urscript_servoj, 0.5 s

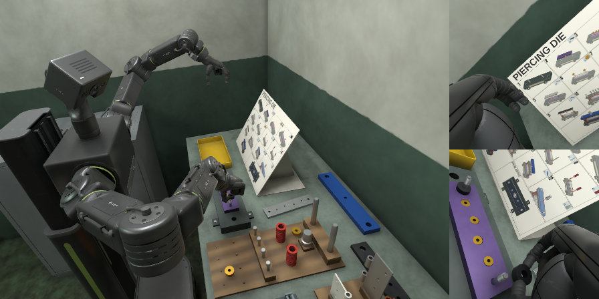R joints 116 53 -121 130 66 -47 53, 448 -119 81, 0 0 -100, 82 57 0, 9, tips 15 24 90, 15 53 92, 5 37 53, -8 35 47, -18 36 43. L joints 150 62 -121 99 -81 79 -148, 500 328 334, 0 0 -100, -100 0 0, 65, tips 13 0 104, 20 -78 105, 5 -78 105, -8 -34 56, -18 -33 50. Torso joints 610. Base. Camera 357 -743 680, 11 83 -54, 98 -19 -9
servoj([2.0295, 0.9303, -2.1049, 2.2743, 1.1526, -0.8135, 0.9200]) # right
rq_move(228) # right
set_thumb([0.015, 0.024, 0.090]) # right
set_index([0.015, 0.053, 0.092]) # right
set_middle([0.005, 0.037, 0.053]) # right
set_ring([-0.008, 0.035, 0.047]) # right
set_little([-0.018, 0.036, 0.043]) # right
servoj([2.6258, 1.0865, -2.1066, 1.7192, -1.4070, 1.3779, -2.5775]) # left
rq_move(49) # left
set_thumb([0.013, 0.000, 0.104]) # left
set_index([0.020, -0.078, 0.105]) # left
set_middle([0.005, -0.078, 0.105]) # left
set_ring([-0.008, -0.034, 0.056]) # left
set_little([-0.018, -0.033, 0.050]) # left
set_torso([0.610])
set_base([0.000, 0.000, 0.0000])

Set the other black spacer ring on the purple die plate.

servoj([1.9850, 0.8979, -2.0895, 2.3099, 1.0306, -0.8741, 1.1088]) # right
rq_move(255) # right
set_thumb([0.014, 0.030, 0.088]) # right
set_index([0.016, 0.045, 0.088]) # right
set_ring([-0.008, 0.035, 0.048]) # right
set_index([0.020, -0.079, 0.105]) # left
set_ring([-0.009, -0.034, 0.055]) # left
set_little([-0.017, -0.033, 0.049]) # left
set_base([0.000, 0.000, -0.0001])
